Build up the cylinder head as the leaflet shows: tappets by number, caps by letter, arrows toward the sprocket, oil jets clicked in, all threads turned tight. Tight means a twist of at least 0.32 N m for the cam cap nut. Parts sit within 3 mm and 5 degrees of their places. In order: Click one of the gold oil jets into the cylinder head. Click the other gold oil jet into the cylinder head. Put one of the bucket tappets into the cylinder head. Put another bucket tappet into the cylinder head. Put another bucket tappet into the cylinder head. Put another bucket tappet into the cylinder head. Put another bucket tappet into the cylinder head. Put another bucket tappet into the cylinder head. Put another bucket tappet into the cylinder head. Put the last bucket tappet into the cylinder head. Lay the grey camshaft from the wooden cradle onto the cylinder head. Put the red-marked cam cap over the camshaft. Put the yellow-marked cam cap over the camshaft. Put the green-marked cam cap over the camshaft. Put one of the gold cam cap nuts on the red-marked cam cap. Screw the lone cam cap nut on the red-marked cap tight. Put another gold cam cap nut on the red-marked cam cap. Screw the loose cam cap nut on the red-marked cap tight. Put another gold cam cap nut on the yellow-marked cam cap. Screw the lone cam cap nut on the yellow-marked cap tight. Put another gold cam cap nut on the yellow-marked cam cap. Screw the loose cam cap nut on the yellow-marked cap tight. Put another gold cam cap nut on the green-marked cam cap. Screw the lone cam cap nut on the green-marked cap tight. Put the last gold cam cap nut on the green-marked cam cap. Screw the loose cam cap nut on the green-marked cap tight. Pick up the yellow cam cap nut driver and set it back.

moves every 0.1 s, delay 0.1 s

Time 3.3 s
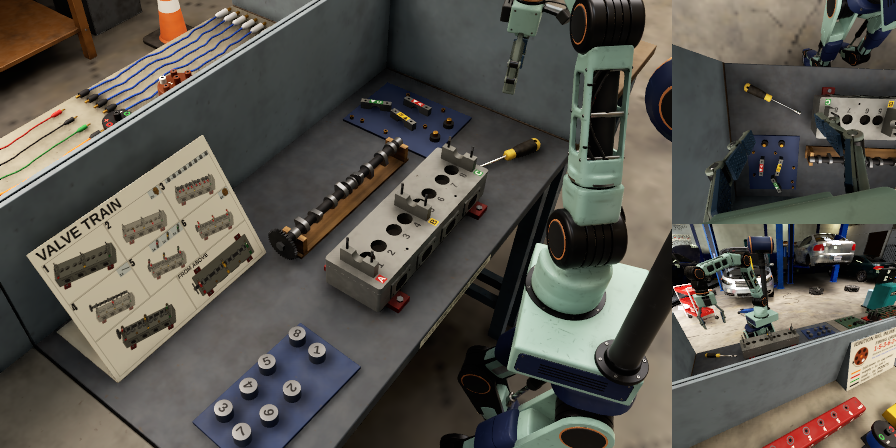C546 R592720580500600499467499405080e603637494

R471533523501500500460
R471532523501500500460
R471533523501500500467
R472533522
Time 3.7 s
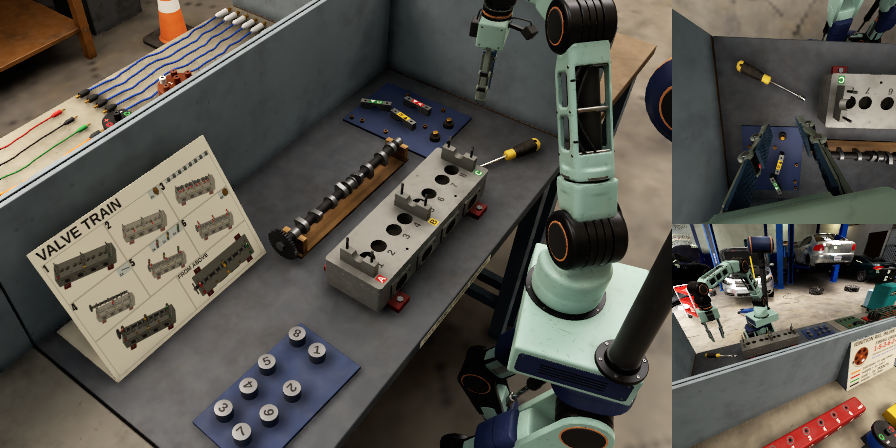C546 R581733589501600499467500405029e597644505

R472532522
R472533522
R473535521
R477538518
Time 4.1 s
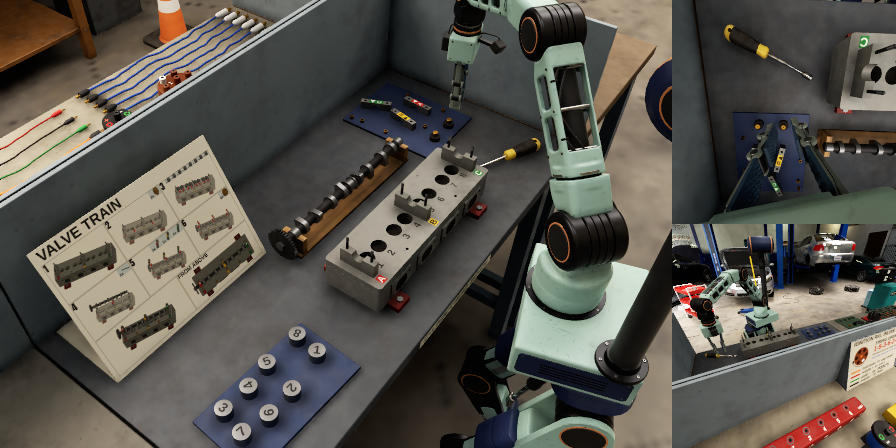C546 R568748598501600499467500405025e590656517

R483540514
R490537508
R496531504
R499521501
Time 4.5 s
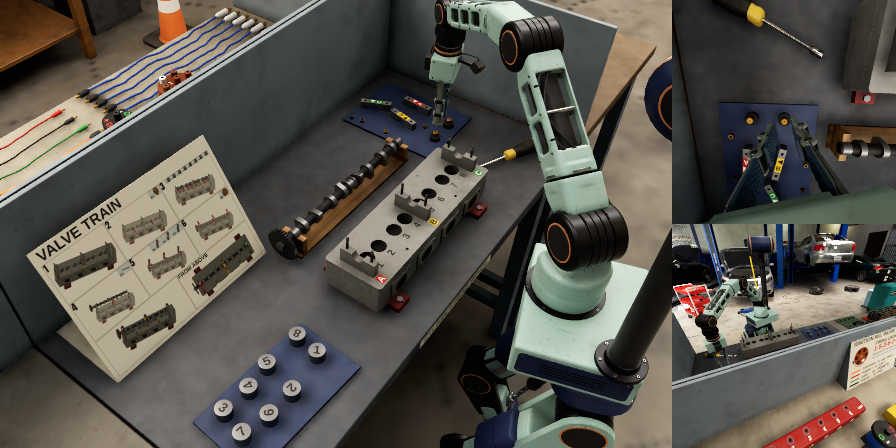C546 R563764602501600500467500405025e586665523

R500513500
hold
R500501500
hold
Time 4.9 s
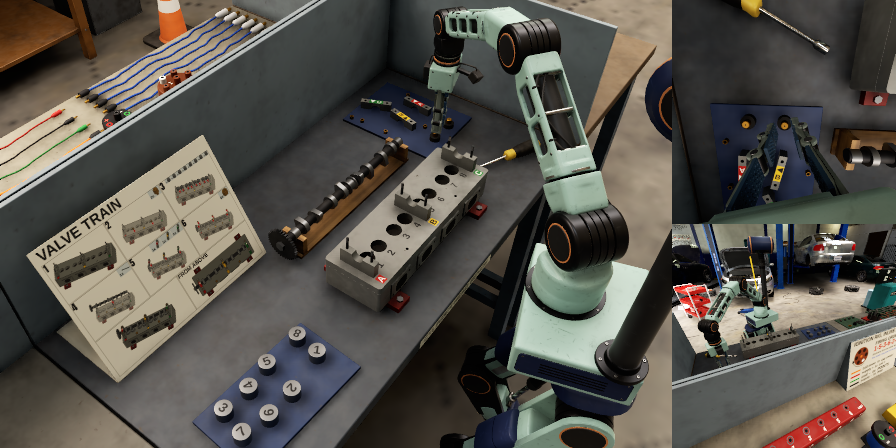C546 R562767602500600500467500405025e586666524

hold
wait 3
R499507500
R499513500
R498513500
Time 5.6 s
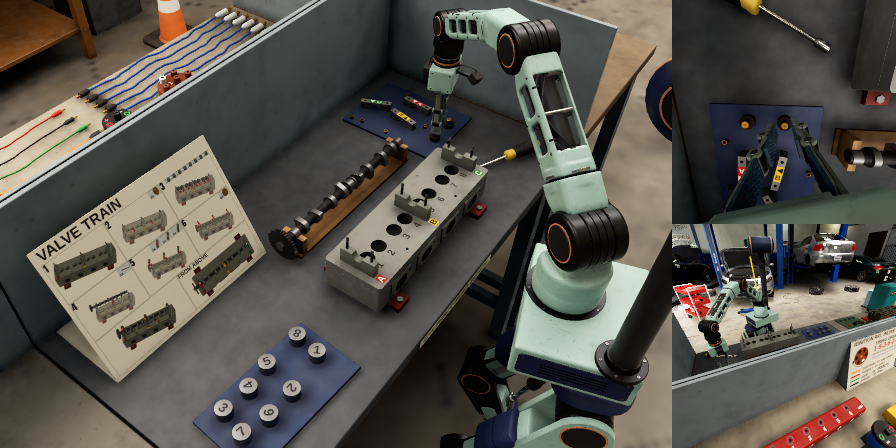C546 R562770602500600500467500405025e585667525

R499509501
R499505501
R500502500
hold
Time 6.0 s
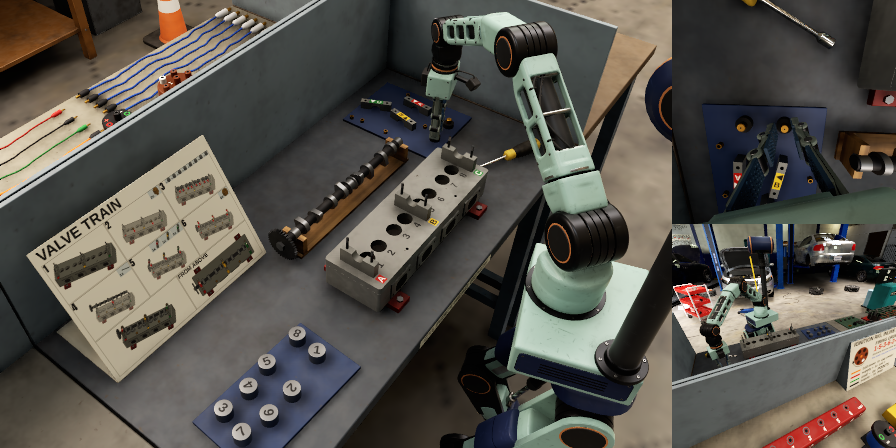C546 R562773603500600500467500405025e585668525

R500500500500500500474
hold
hold
hold
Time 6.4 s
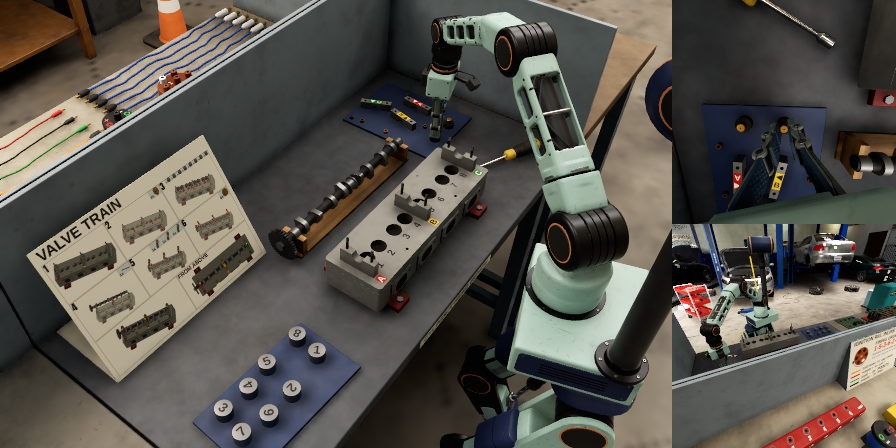C546 R562773603500600500467500405013e585668525

hold
hold
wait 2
R500490500
R500480500
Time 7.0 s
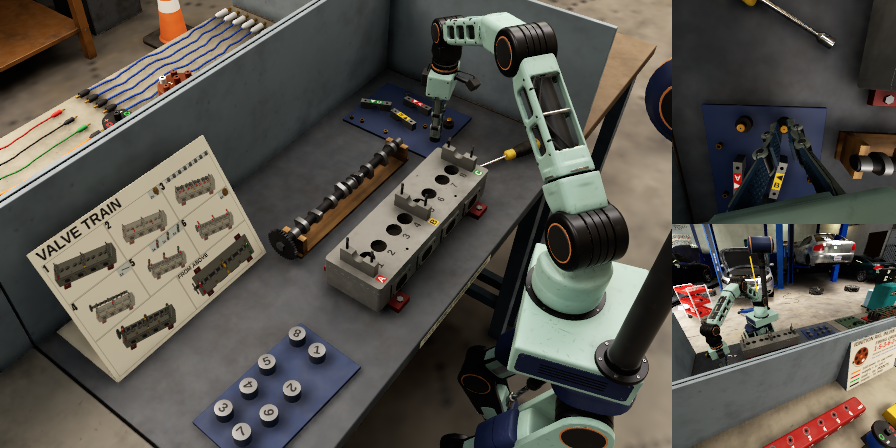C546 R562771603500600500467500405012e585668525

R500468499
R499461496
R498454493
R497452488
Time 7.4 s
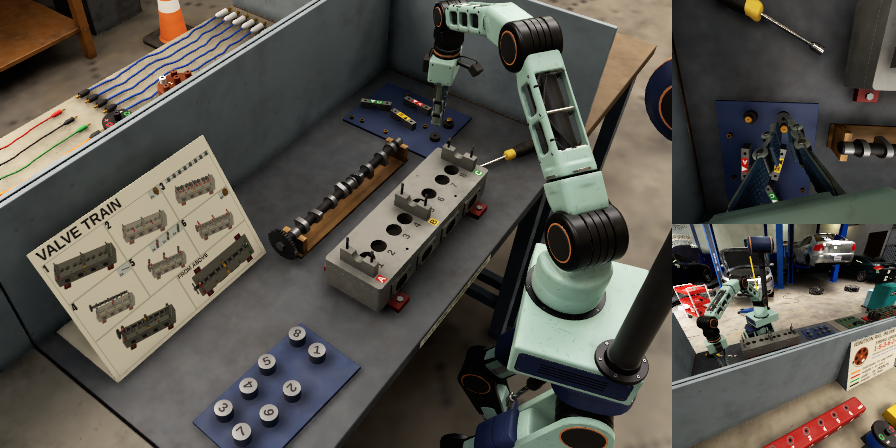C546 R562757601500600500467500405012e586660520

R495453482
R493456476
R492462468
R491468462
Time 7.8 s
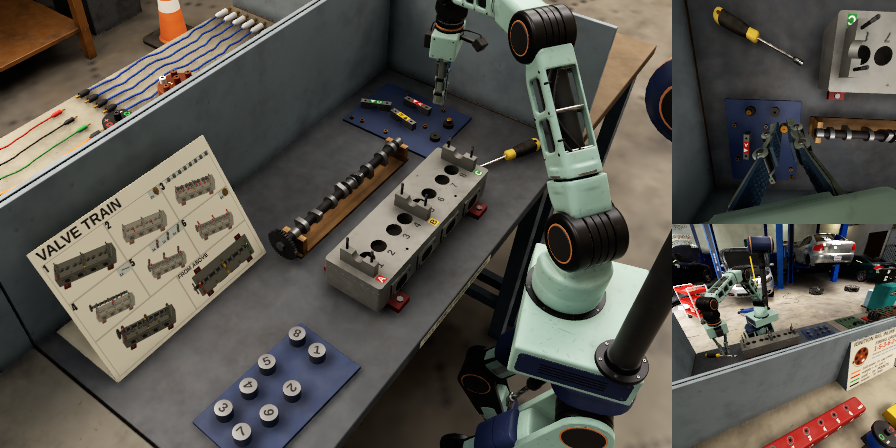C546 R559737592500600501467501405012e588649508

R489476457
R488483453
R487490451
R487496450
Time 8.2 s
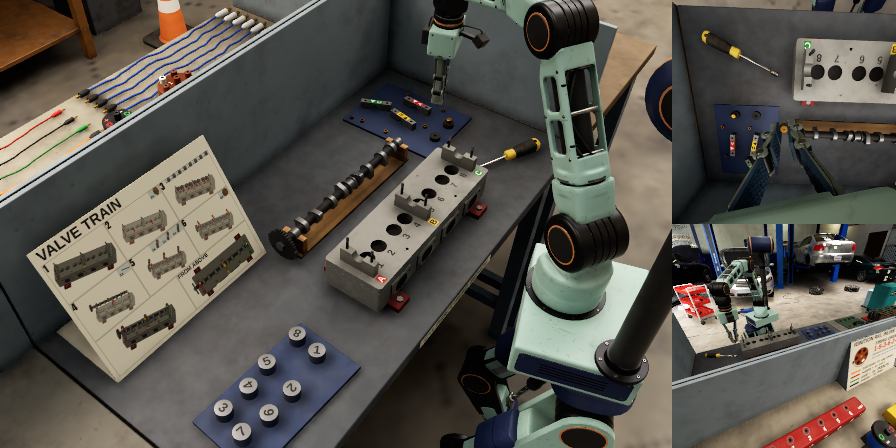C546 R555727573500600501467501406012e590638492

R487501450
R488504451
R488505451
R487505450
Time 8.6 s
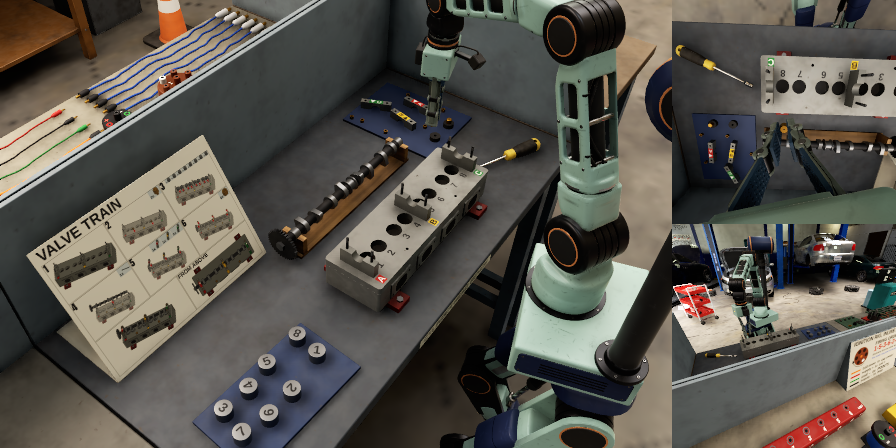C546 R550728551500600501467501405012e594631477

R487505449
R488506450
R488506451
R487505451
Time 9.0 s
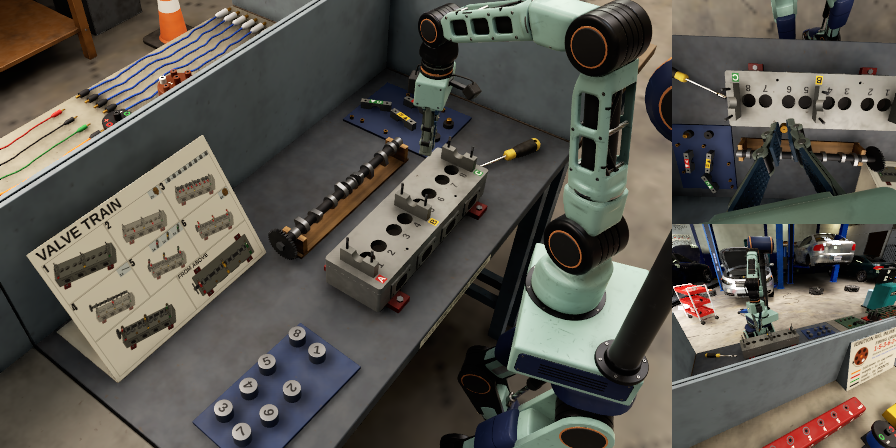C546 R545731528500600501467501405012e599628465

R487505451
R488506450
R488506451
R488507452
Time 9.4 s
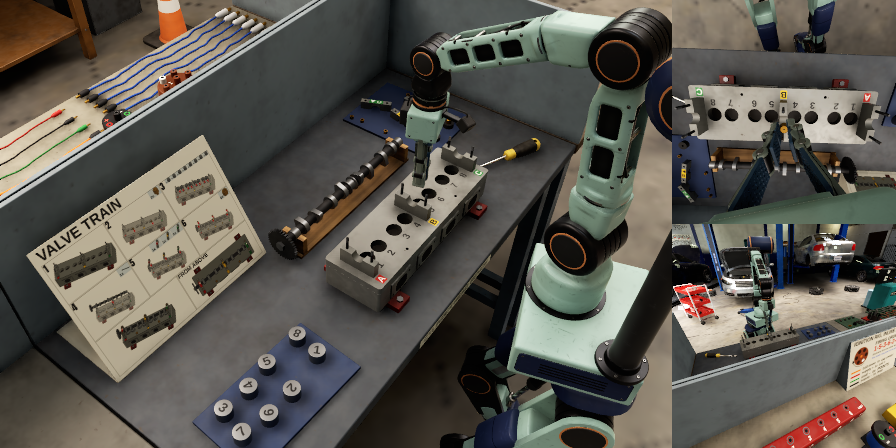C546 R540733506500600501467501405012e604627456

R489514455
R490522462
R493528475
R497529489
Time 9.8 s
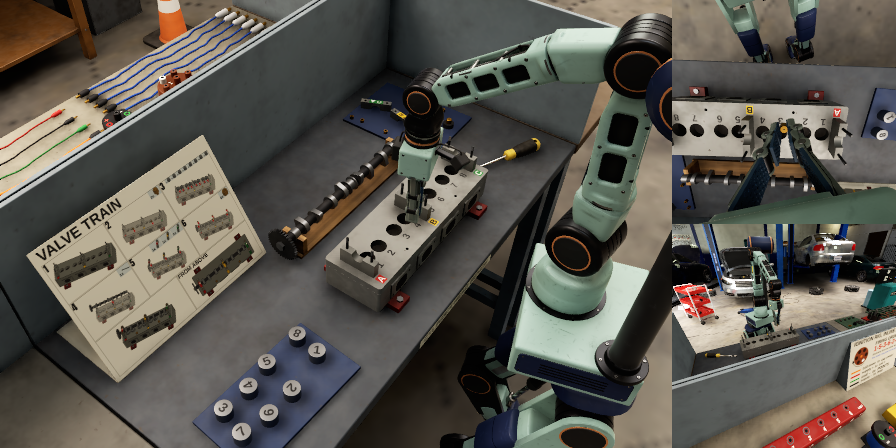C546 R536741488500600500467500405012e603627455

R500523496
R500514499500500500500
R500506500
hold
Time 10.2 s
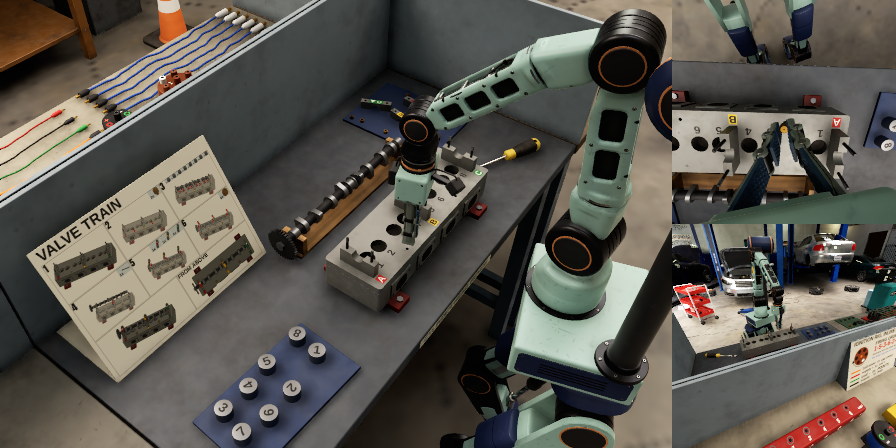C546 R536750486500600500467500405012e600627457

hold
hold
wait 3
R499504500
R498507500
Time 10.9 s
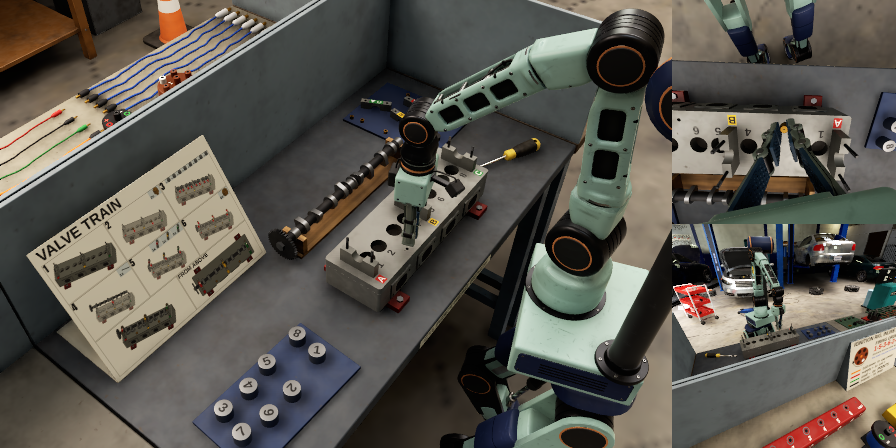C546 R536750486500600500467500405012e599627458

R498508500
R499506500
R500505500
R500504500
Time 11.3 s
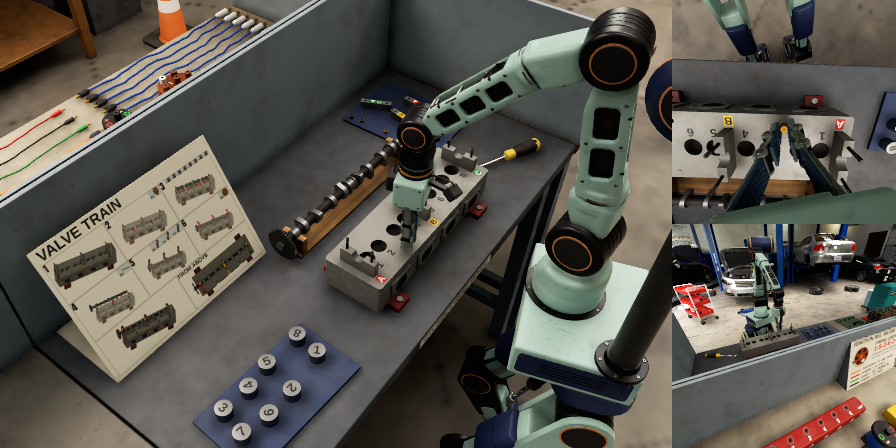C546 R535753486500600500467500405012e597628460

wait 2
R500500500
hold
R500501500
R500503500
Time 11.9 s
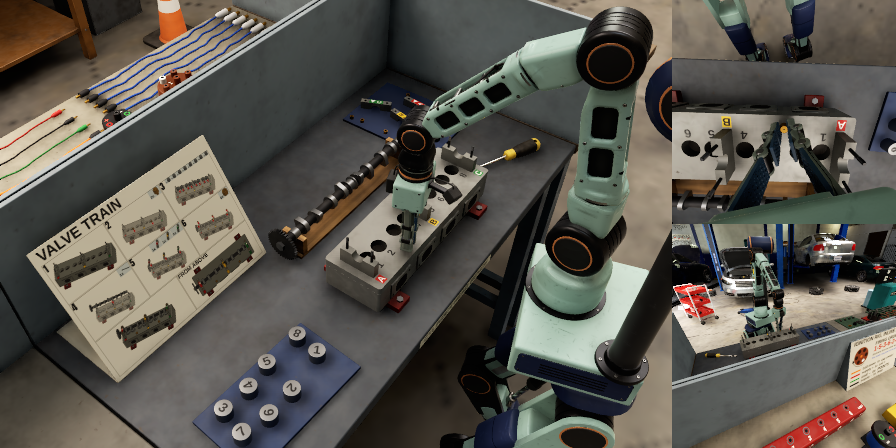C546 R535754486500600500467500405012e596628460

R500506500
R500507500
R500507500
hold
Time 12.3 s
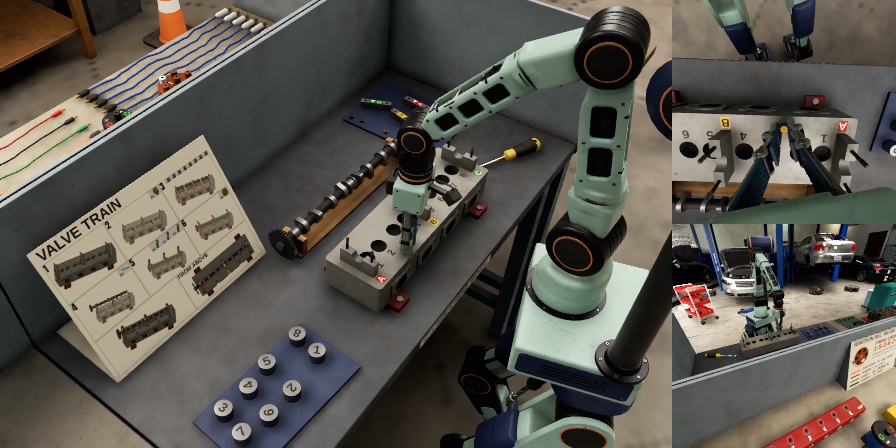C546 R535755486500600500467500405012e596628461

R500507500
hold
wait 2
R500503500
R500500500
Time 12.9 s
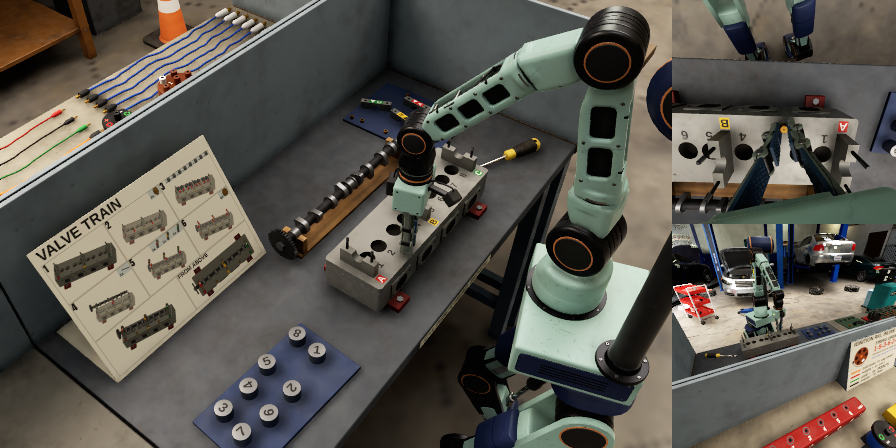C546 R535756486500600500467500405013e596628461

R500498500
R500497500
hold
hold
R500497500500500500513
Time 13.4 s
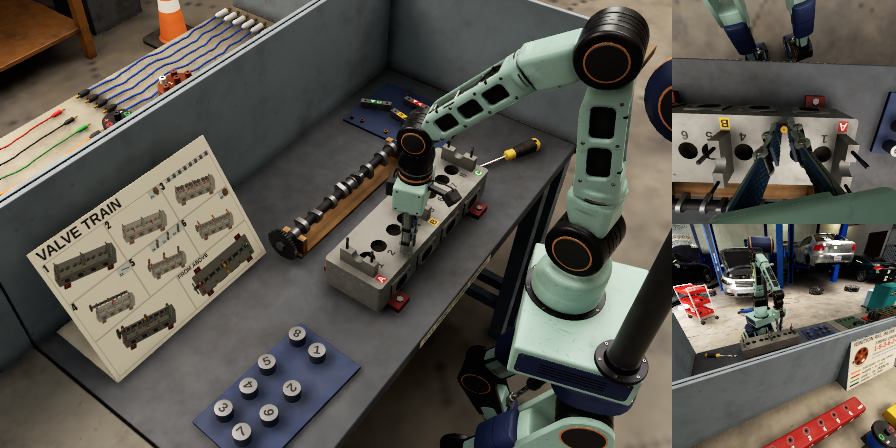C546 R535756486500600500467500405013e596628460

hold
hold
hold
hold
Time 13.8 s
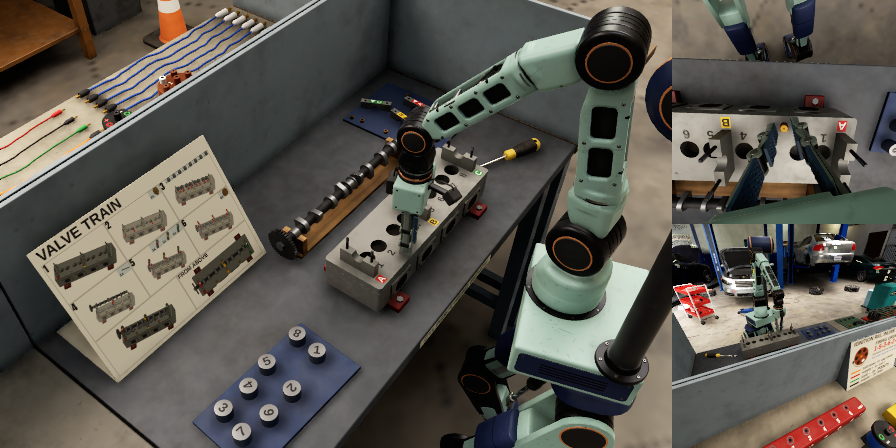C546 R535755486500600500467500405026e596628460

hold
R500491500
R500480501
R501469504
R502463510
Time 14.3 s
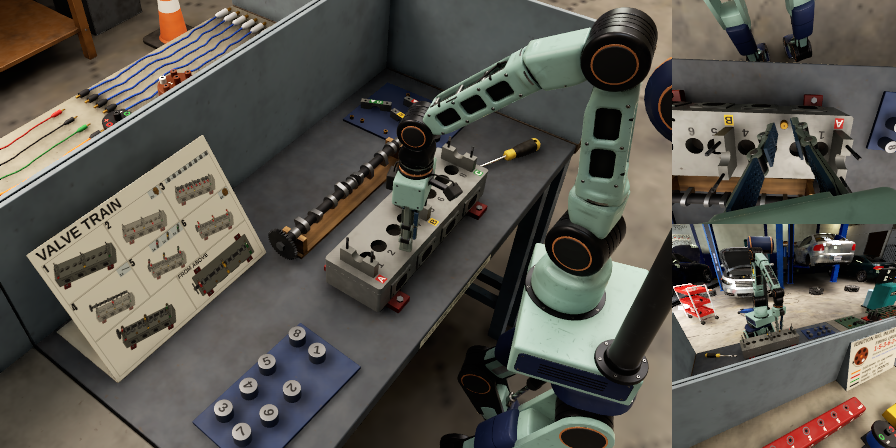C546 R535749486500600500467500405026e601627456

R503463522
R505468536
R507482546
R508495551
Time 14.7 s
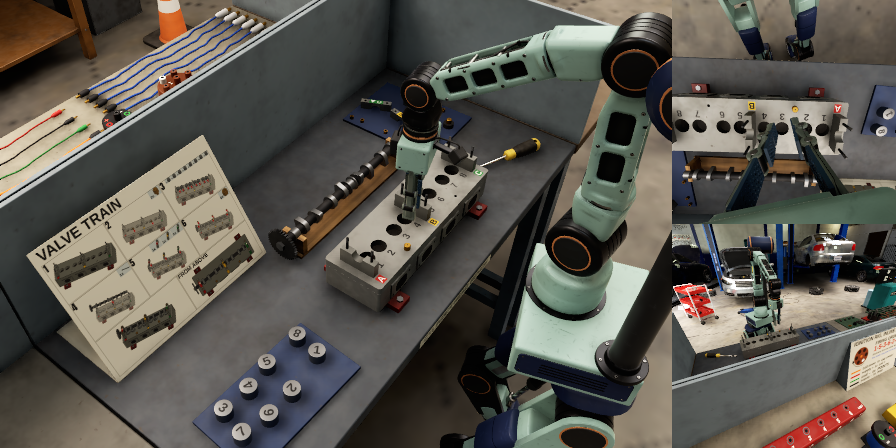C546 R536734498499600500467500405026e603627456

R509503553
R509505553
R509506554
R508506553e488507531
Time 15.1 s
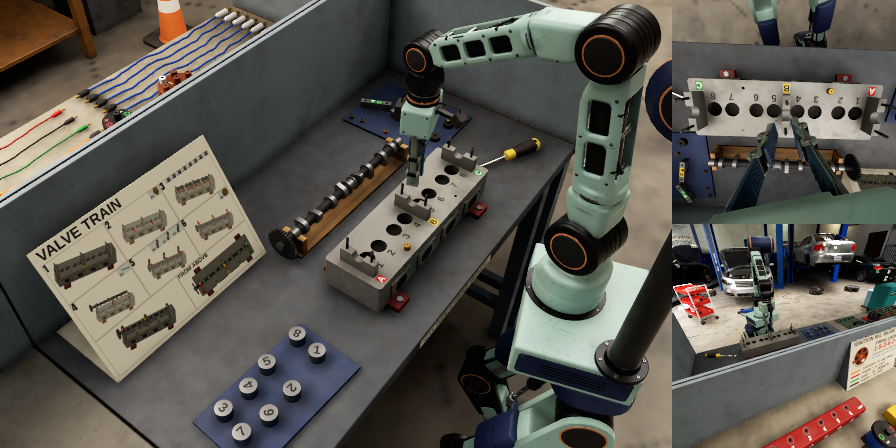C546 R540734521500600499467499405026e595629468

R509506553
R511506553501500501500
R511506551
R513506552
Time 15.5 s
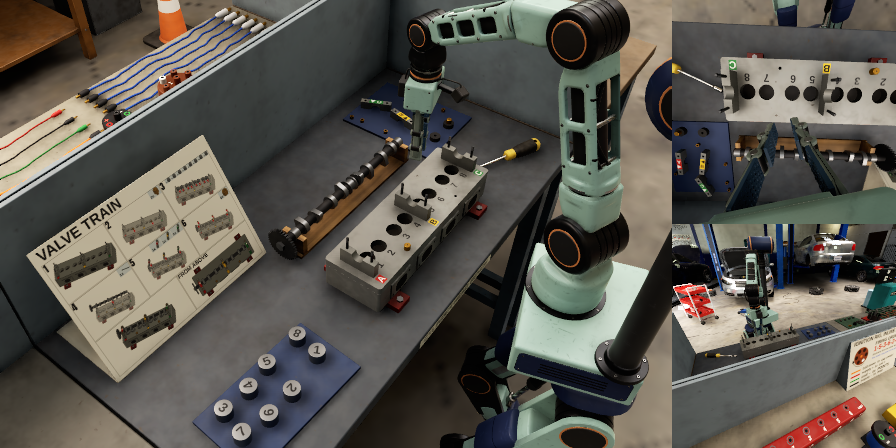C546 R544737548500600499467499405026e591633482

R514506552
R515506551
R517506551
R519507551
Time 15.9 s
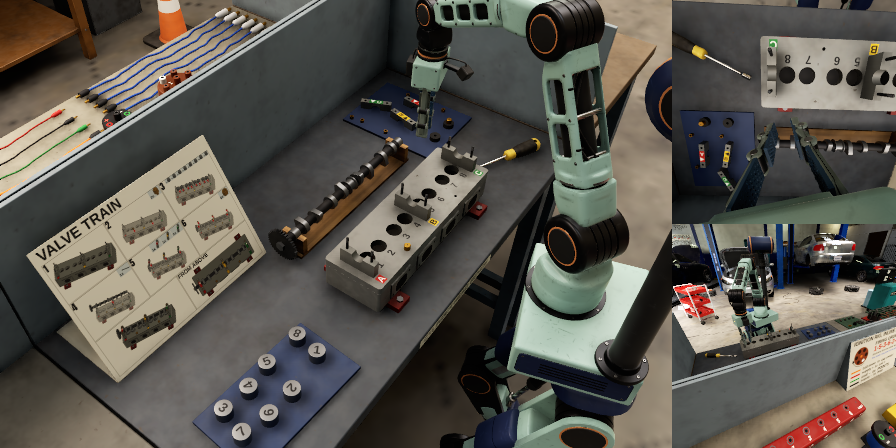C546 R549739568500600499468499405026e588641497

R521507549
R522507548
R523507548
R525509547
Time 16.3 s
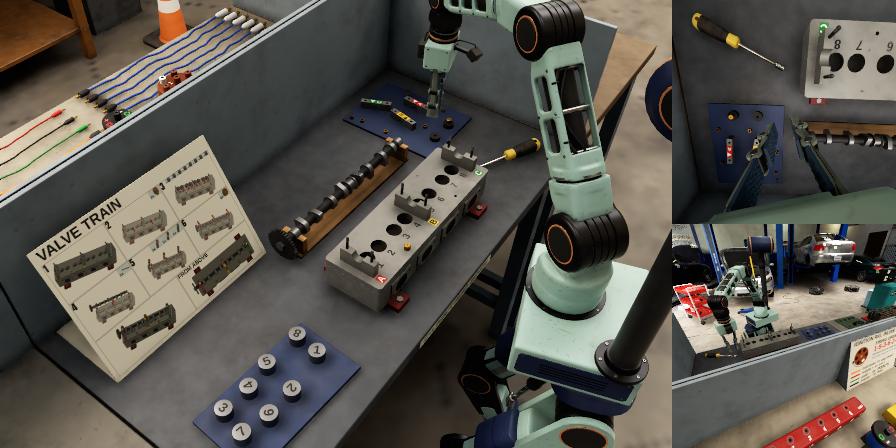C546 R558742590500600499468499405026e588652513

R525511546
R524515545
R520526537
R517537529
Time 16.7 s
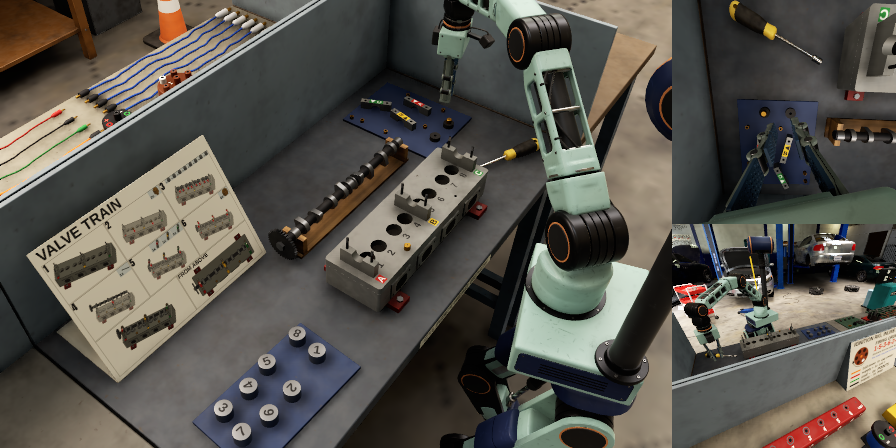C546 R569750612500600499468499405026e590669528

R510540519501500500500
R504536509
R501525502
R500515500
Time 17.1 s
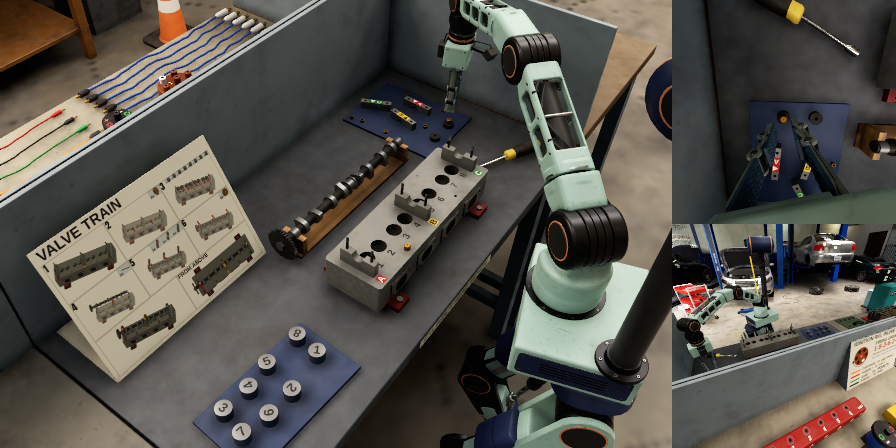C546 R572765617500600499468499405026e591679533

R500507500
hold
hold
hold
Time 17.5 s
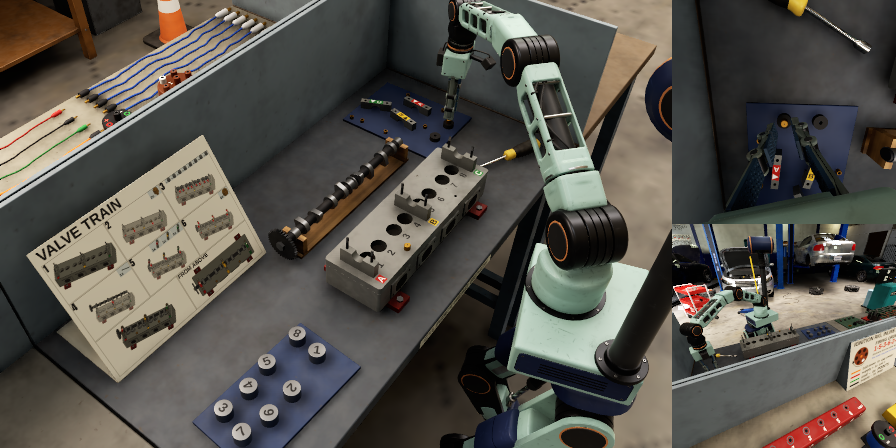C546 R572767617500600500468500405026e591679533

hold
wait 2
R500506500
R500513499
R500514499
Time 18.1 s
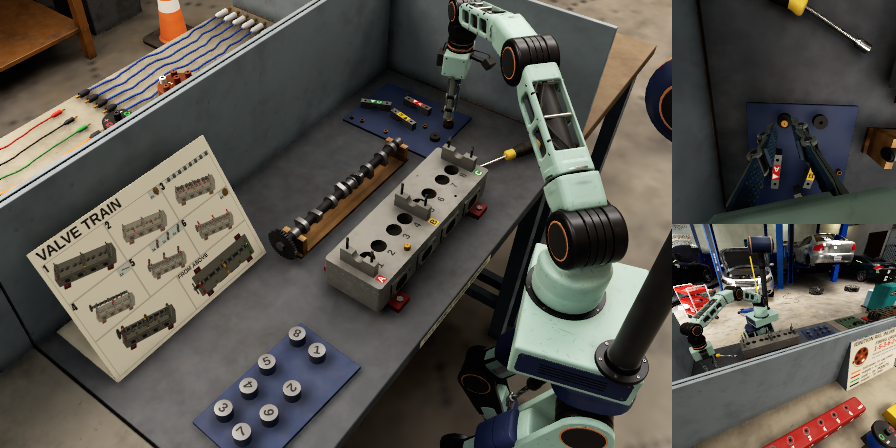C546 R572770617500600500468500405026e591680533

R500510500
R500505500
hold
hold
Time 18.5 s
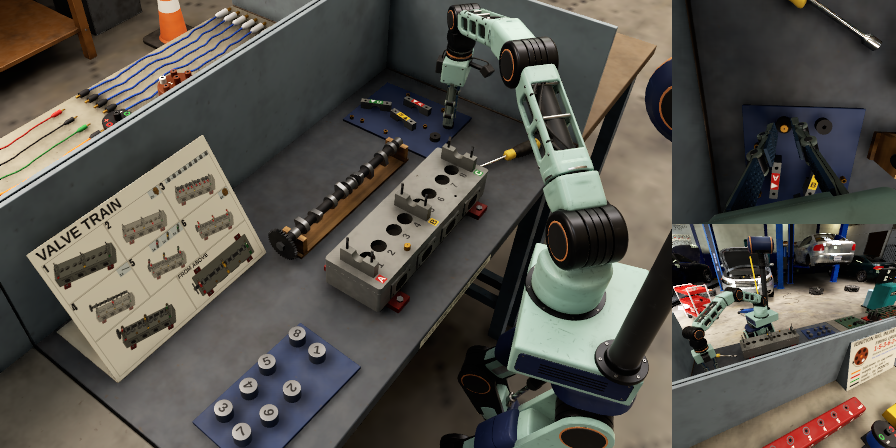C546 R572772617500600500468500405026e590681534

R500499500500500500474
hold
hold
hold
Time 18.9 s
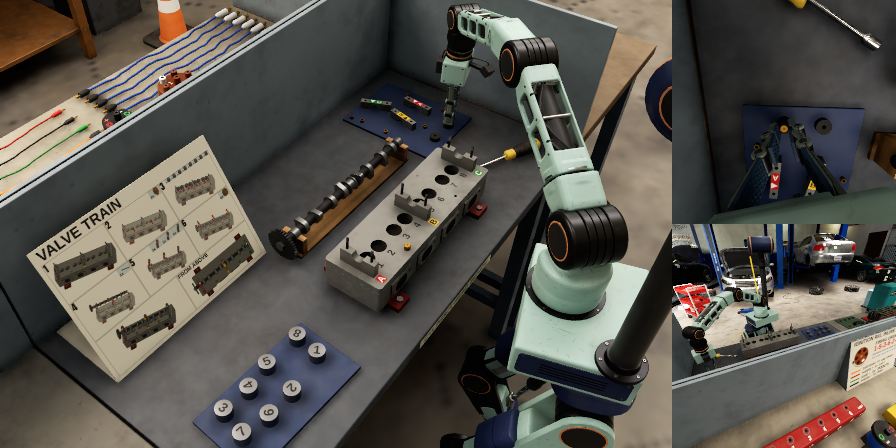C546 R572772617500600500468500405013e590680534

hold
hold
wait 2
R500491500
R500481500
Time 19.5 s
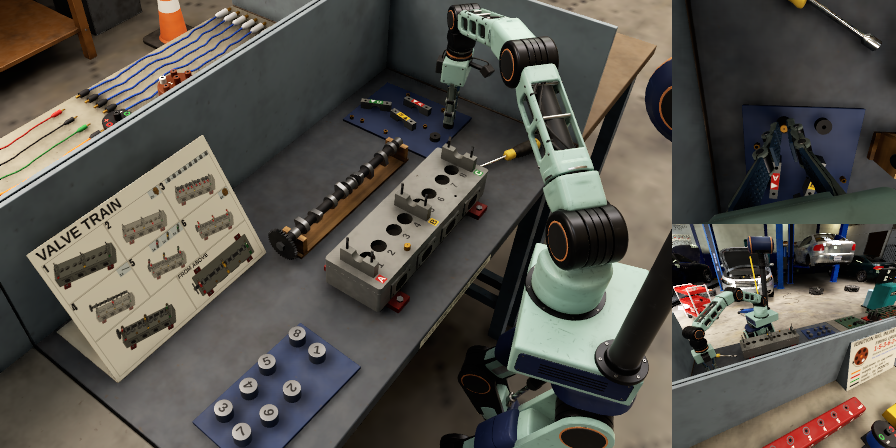C546 R572772617500600500468500405012e591680533

R500469497
R499461492
R498456482
R497459472
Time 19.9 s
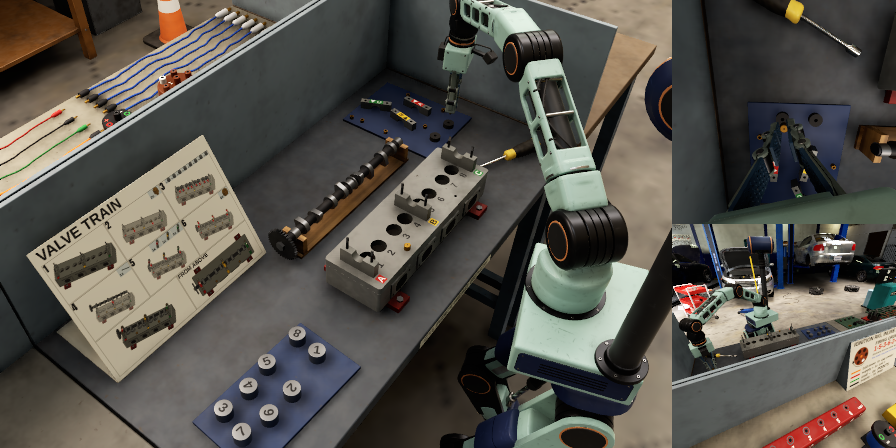C546 R572757614500600501468500405012e591670528

R496466463
R495474456
R495479452
R495483451
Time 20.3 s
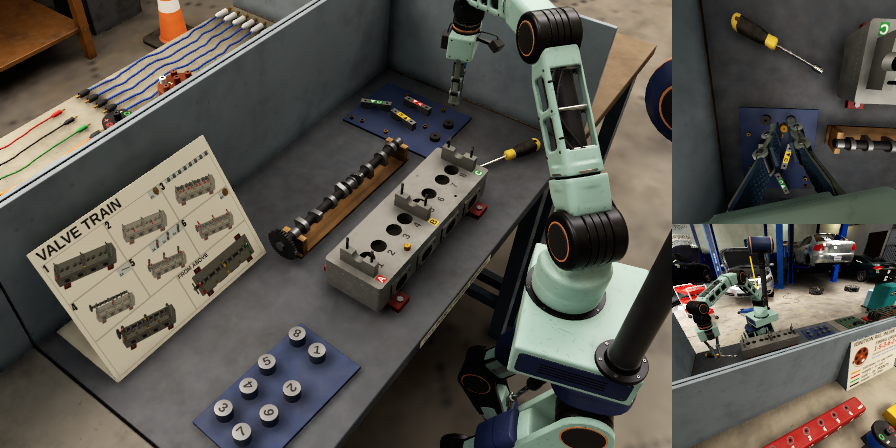C546 R571743597500600501468501405012e593650512

R495485451
R495485450
R494484449
R494485450
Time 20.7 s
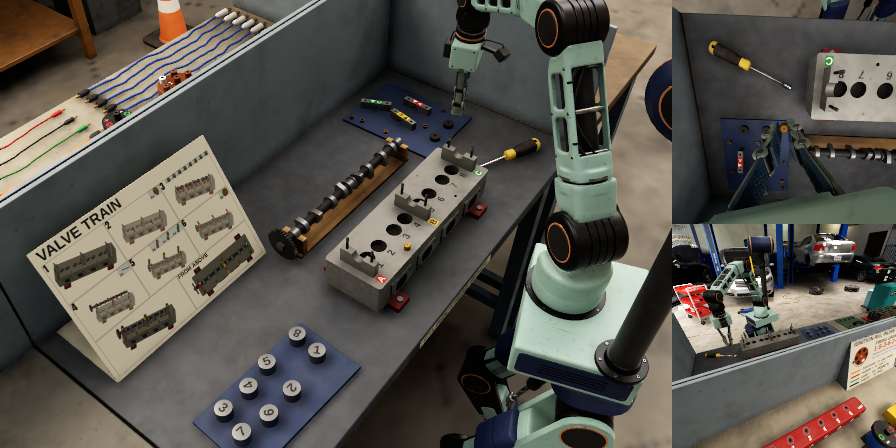C546 R569737575500600501467501405012e595637493

R495485451
R495485451
R494486450
R494489450
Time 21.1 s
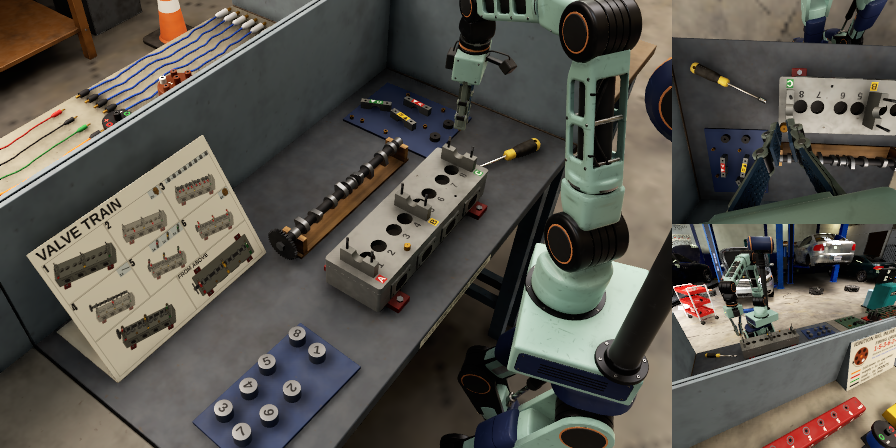C546 R568730553500600501467501405012e600630474

R494498450
R494509452
R495525463
R497537474
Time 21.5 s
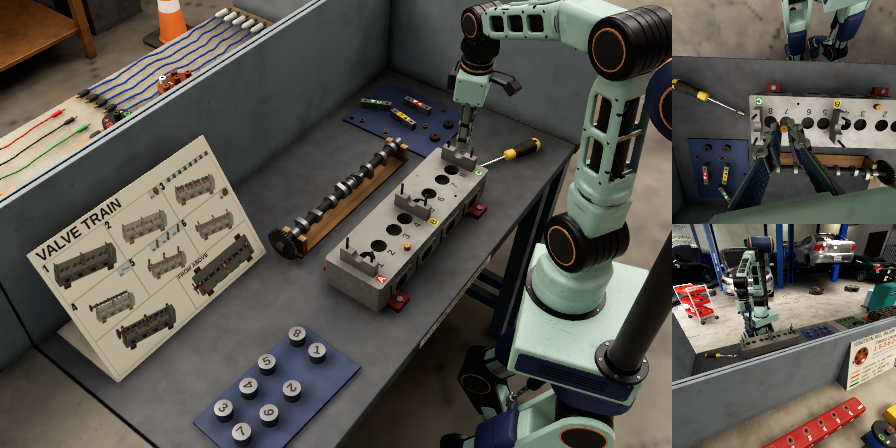C546 R566732532500600501467501405012e604627460

R499538486
R500533494
R500524498
R500515499
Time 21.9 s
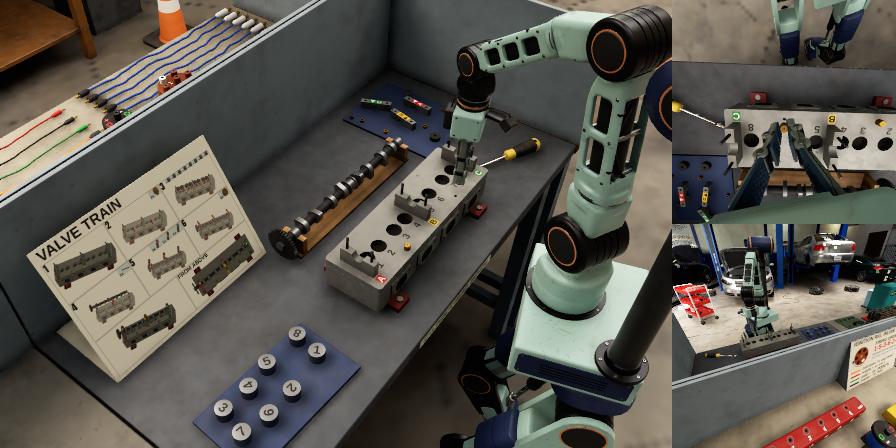C546 R565747526500600500468500405012e602628465

R500506499
R500501500
hold
hold
hold
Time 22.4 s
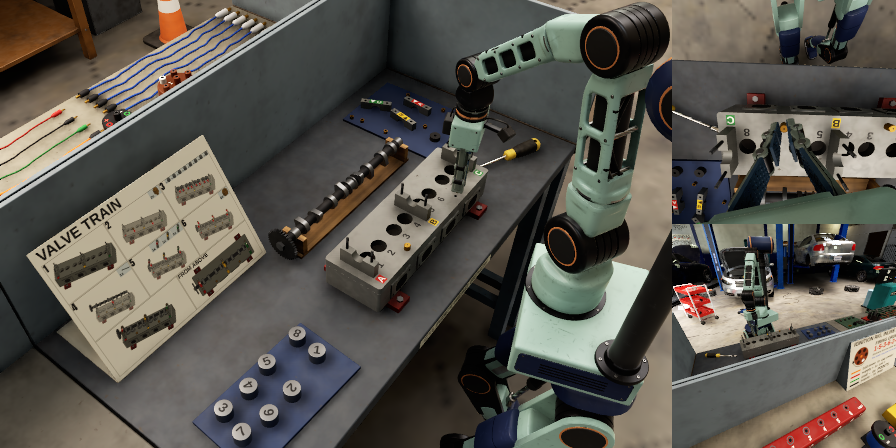C546 R565750526500600500468500405012e601628466

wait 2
R499504501
R498507501
R499508501
R500506501
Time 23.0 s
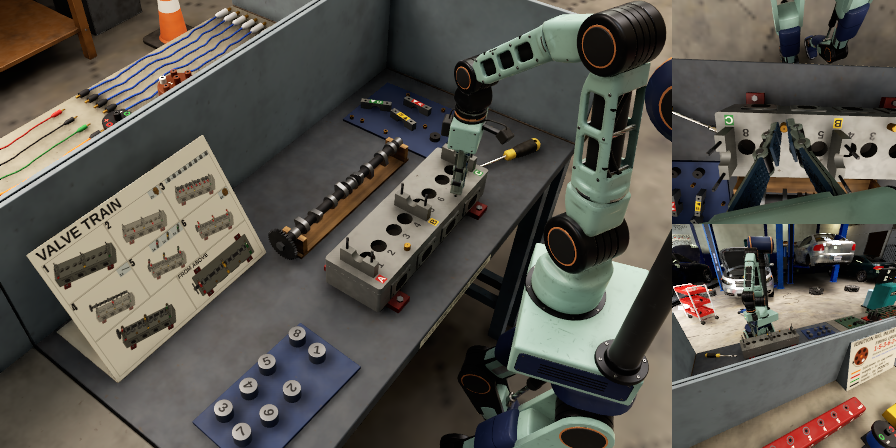C546 R565752527500600500468500405012e600628468

R500505500
R500503500
R500503500
hold
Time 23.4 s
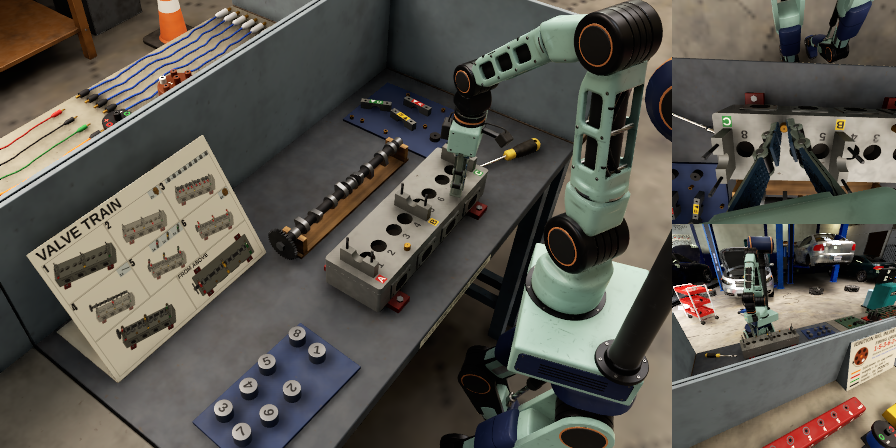C546 R565754527499600500468500405012e600628469

hold
hold
R500503500
R500506500
R500507500
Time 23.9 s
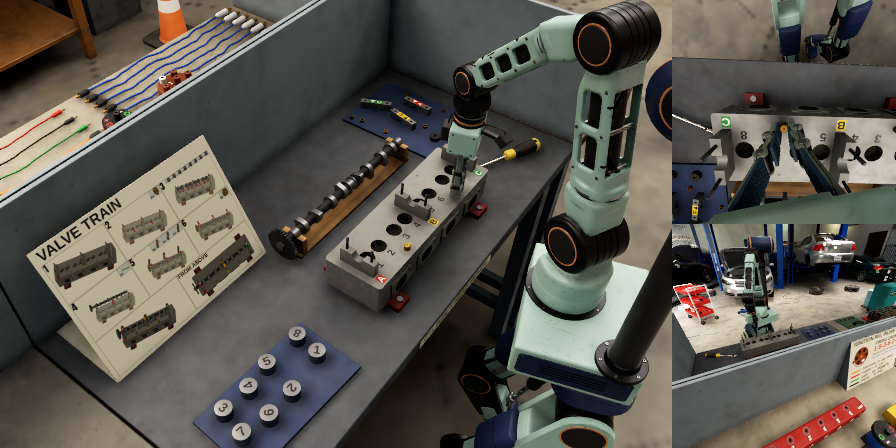C546 R565755527500600500468500405012e599629469

R500507500
R500508500
hold
hold
hold
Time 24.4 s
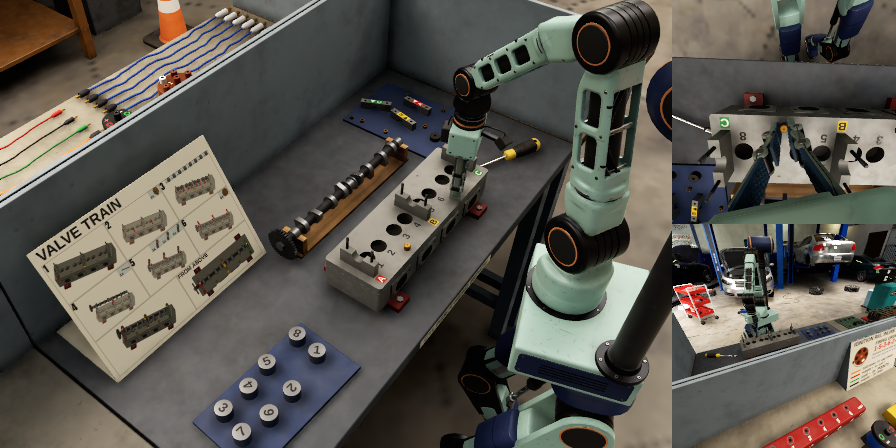C546 R565755526499600500468500405012e599629470

R500503500
R500500500
R500499501
R500497501
hold
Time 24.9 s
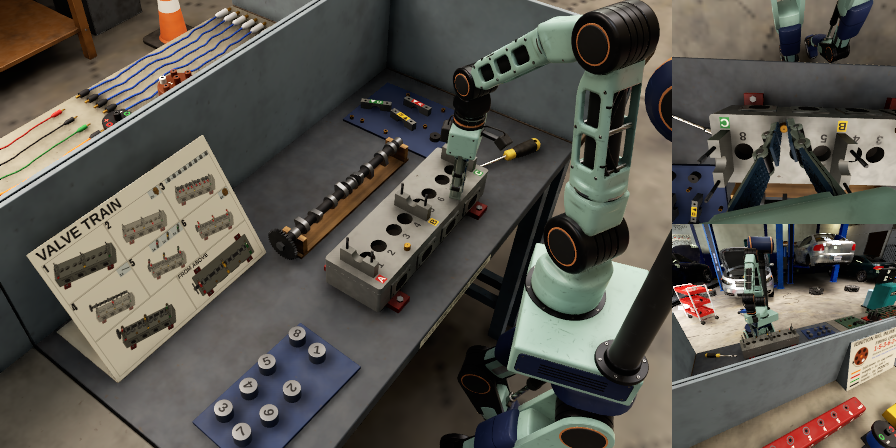C546 R565755527500600500468500405012e599629469

hold
R500497500500500500513
hold
hold
hold
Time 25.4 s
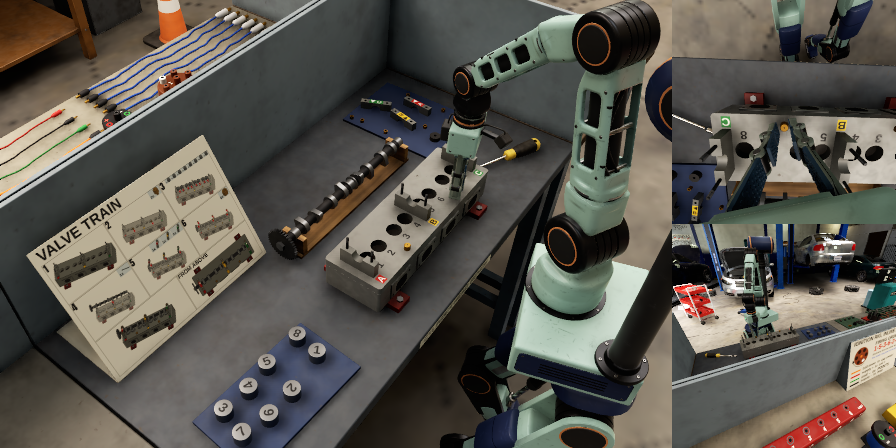C546 R565754527500600500468500405026e600629469

hold
hold
hold
R500491500
R499480500
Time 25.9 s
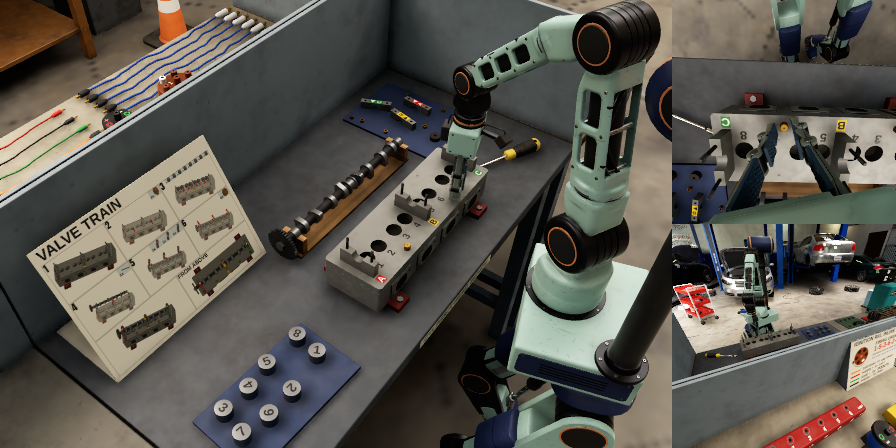C546 R565752527500600500468500405026e600628468

R497469498
R492462495500499500520
R482462487
R472467478500498499500
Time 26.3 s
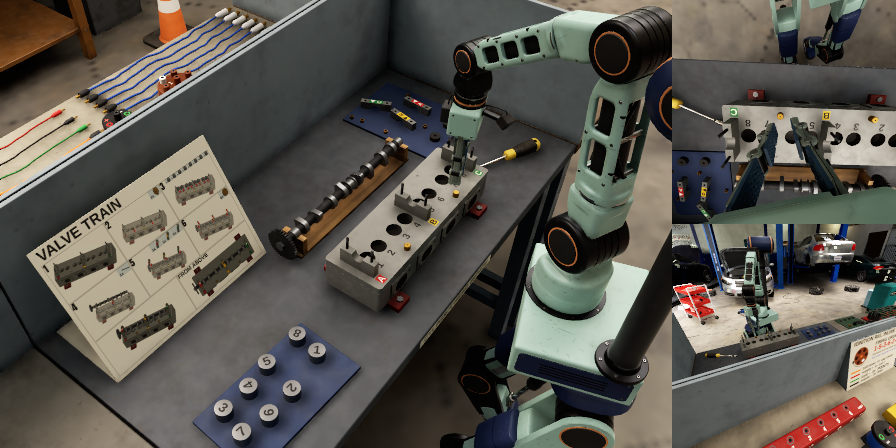C546 R561738523499600500468500405033e604627459

R464480472
R459492468500498500500
R458500467499497500500
R457502466499497500500
